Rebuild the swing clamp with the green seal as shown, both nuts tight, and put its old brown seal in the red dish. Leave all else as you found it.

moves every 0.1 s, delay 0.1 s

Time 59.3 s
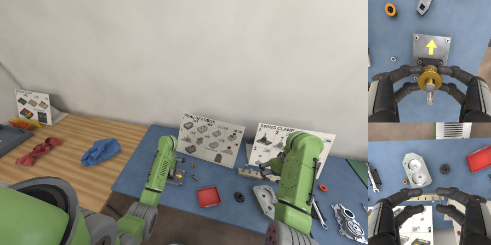C543 R601653319500600500403500525022t518481631i518519630m482519630r482481631e564615255 L479691350500600499493499400024t518521630i518480630m482480631r482521631e460645277

L499499500501473500500t500501500i500499500m500499500r500501500
L499499499501487500500t500501500i500498500m500498500r500501500
Lt500502500i500497500m500497500r500502500e499493500
L500500499t500503500i500497500m500497500r500503500
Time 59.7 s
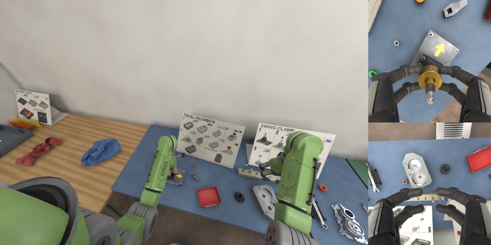C543 R601653318500600500403500525022t518481631i518519630m482519630r482481631e564615255 L479691350500600500527500404027t519522630i518479630m482479631r482522632e460646277

hold
L500500499500502500500i500498500m500498500
L499500499500514500500r500501499
L499499499500529500500r500500499
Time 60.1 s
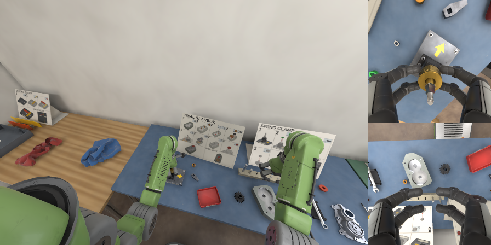C543 R601653318500600500403500525022t518481631i518519630m482519630r482481631e565615254 L479691350500600500525500403032t519525630i518476631m482476631r482525632e460645276

L499499499500545500500
L500499499500555500500
L500500499500560500500
L500500499500561500500
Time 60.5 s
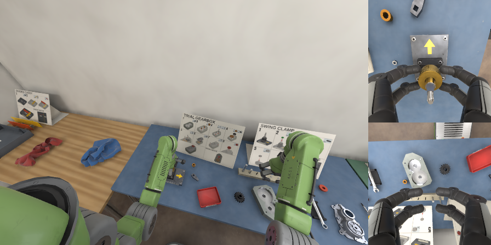C543 R601653318500600500403500525022t518481631i518519630m482519630r482481631e565615254 L479691349500600500460500408033t519525630i518476631m482476631r482525631e460644276

L499500499500561500500
L499499499500561500500
L499499499500560500500
L500499499500560500500
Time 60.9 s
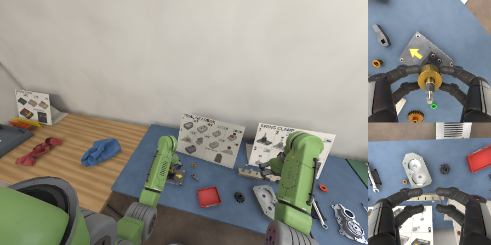C543 R601653318500600500403500525022t518481631i518519630m482519630r482481631e564615254 L479691350500600500404500471033t519525630i518476631m482476631r482525631e460643276

L500499499500561500500
L500499499500561500500
L499500499500561500500
L499500499500561500500
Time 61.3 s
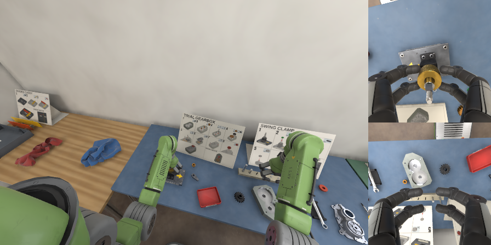C543 R601653318500600500403500525022t518481631i518519630m482519630r482481631e565615254 L479691350500600500416500554033t519525630i518476631m482476631r482525631e460641276

L499500499500561500500
L500499499500561500500
L500499499500561500500
L500499499501561500500
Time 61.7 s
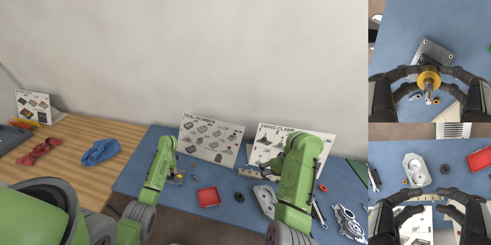C543 R601653318500600500403500525022t518481631i518519630m482519630r482481631e565615254 L479691349500600499487501599033t519525630i518476631m482476631r482525631e460639276

L500499499501561500500
L499499499500561500500
L499499499500560500500
L499500499500558500500t500497500i500503500m500503500r500497500
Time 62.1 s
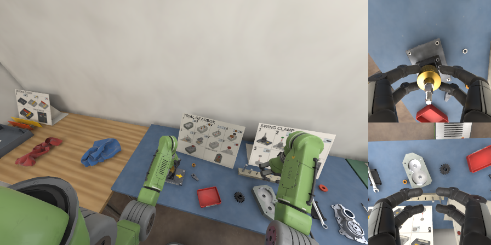C543 R601653318500600500403500525022t518481631i518519630m482519630r482481631e565615255 L479691350500600500567500575033t519525630i518476631m482476631r482525631e460636275

L499500499500544500500t500494500i500505500m500505500r500495500
L500499499500528500500i500505500m500505500r500495500
L500499499500513500500i500505500m500501499r500495500
Lt500502500i500501500m500502499r500499500
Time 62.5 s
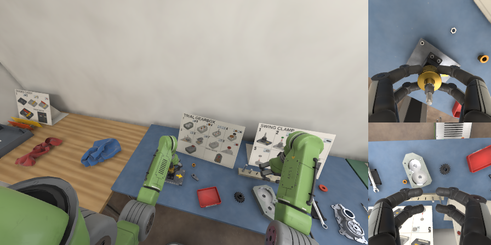C543 R601653318500600500403500525022t518481631i518519630m482519630r482481631e565615255 L479691350500600500596500528025t519520631i518480631m482479631r482521631e459634275

Lt500500499i500505498m500507497r500495498
Lt500496497i500510495m500512495r500490495
L500499499500497499500i500509495m500510495r500491495
L500499499500485500500t500496498
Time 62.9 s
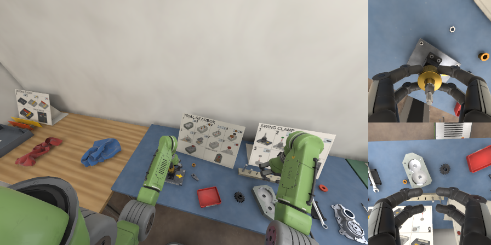C543 R601653318500600500403500525022t518481631i518519630m482519630r482481631e565615255 L479691349500600500596500527024t519520630i518480631m482479631r482521631e460634275

L500499499500471500500
L500499500500456500500
L500499500500445500500m500511495r500490495
L500499500500440500500t500496498i500510495m500512494r500488494
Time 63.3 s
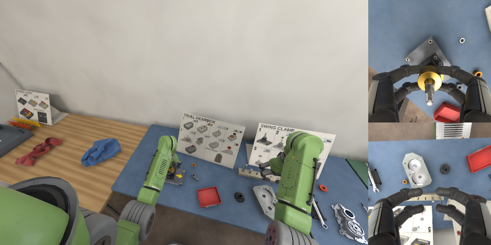C543 R601653318500600500403500525022t518481631i518519630m482519630r482481631e565615255 L479691349500600499573500568024t519520630i518480630m482479631r482521631e460635275

L500499500501439501500t500495498i500512495m500513494r500487494
L500499500500439501500t500494497i500512494m500514493r500487493
L500499500500439500500
L500499500500439500500
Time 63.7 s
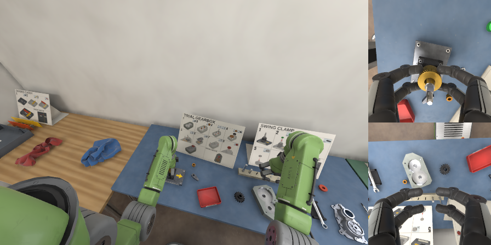C543 R601653319500600500403500525022t518481631i518519630m482519630r482481631e565615255 L479691349500600500497500600023t519520630i518481631m482479631r482521631e460638276

L500499500500438500500
L500499500500439500500
L500499501500439500500
L500499501500439501500
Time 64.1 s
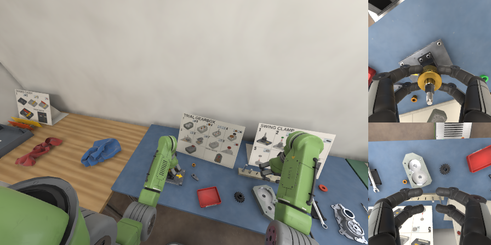C543 R601653319500600500403500525022t518481631i518519630m482519630r482481631e565615255 L479691349500600500422500562023t519520630i518481631m482480631r482521631e460641276

L500499501500438500500
L499499501500438500500
L499499501500439500500
L499499501500439500500
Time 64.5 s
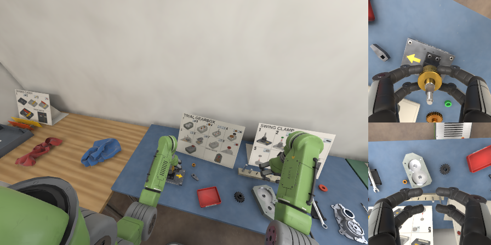C543 R601653319500600500403500525022t518481631i518519630m482519630r482481631e565615255 L479691349500600500402500480023t519520630i518481630m482480631r482521631e460643276

L499499501500439500500
L499499500500438500500
L499499500500439501500
L499499500500439500500
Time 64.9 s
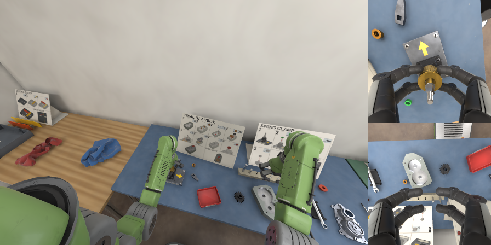C543 R601653319500600500403500525022t518481631i518519630m482519630r482481631e564615255 L479691349500600500451500413023t519520630i518481630m482480631r482521631e460644277

L499499500500441500500t500496498i500509495m500510495r500490495
L499499500500455500500t500499500i500503499m500504499r500496499
L499499499500473500500t500501500i500499500m500499500r500501500
L499499499501487500500i500498500m500498500
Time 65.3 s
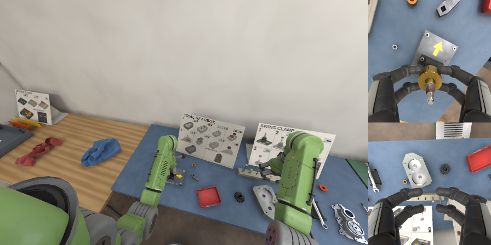C543 R601653318500600500403500525022t518481631i518519630m482519630r482481631e564615255 L479691350500600499521499402023t519520630i518481630m482480631r482521631e460646277

Lt500502500i500497500m500497500r500502500
Lt500503500i500497500m500497500r500503500
Li500497500r500503500
L500499499500503500500r500502500
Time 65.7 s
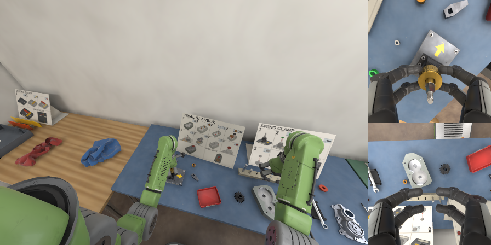C543 R601653318500600500403500525022t518481631i518519630m482519630r482481631e565615254 L479691350500600500528500404029t519523630i518478630m482477631r482524631e460646277

L500500499500515500500i500498500m500499500
L500500499500529500500
L499499499500545500500
L499499499500555500500t500500501
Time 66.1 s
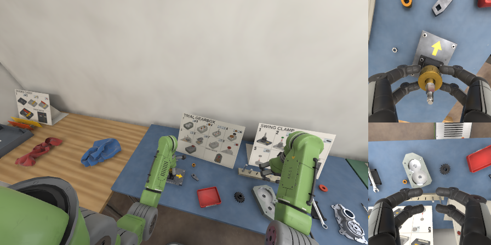C543 R601653318500600500403500525022t518481631i518519630m482519630r482481631e564615254 L479691350500600500500500400033t519524630i518476631m482476631r482525631e460646276

L499500499500560500500
L499500499500561500500r500499500
L500499499500560500500
L500499499500561500500
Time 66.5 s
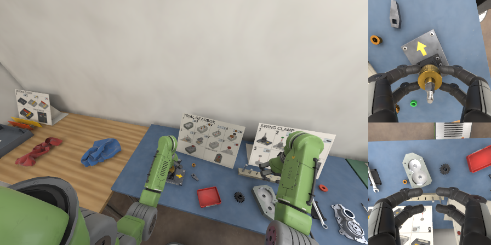C543 R601653318500600500403500525022t518481631i518519630m482519630r482481631e565615254 L479691349500600500425500434033t519524631i518476631m482476631r482525631e460644276

L500499500500561500500
L499500499500561500500
L499499499500561500500
L499499499500561500500
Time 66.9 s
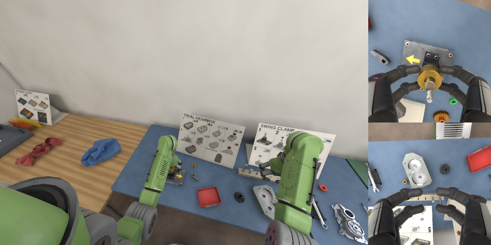C543 R601653318500600500403500525022t518481631i518519630m482519630r482481631e564615254 L479691350500600500401500514033t519524631i518476631m482476631r482524631e460643276

L500500499500561500500
L500500499500561500500
L500500499500561500500
L499499499501561500500
